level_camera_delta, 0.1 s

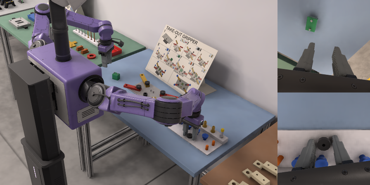R 252 1067 1230, 0 100 0, -78 0 63, 38. L -169 967 1727, 0 100 0, -41 0 -91, 40. Base. Camera 1938, 1 56 83, 100 -1 0

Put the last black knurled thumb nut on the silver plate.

R500500500500500500462 L500500500 B500500500
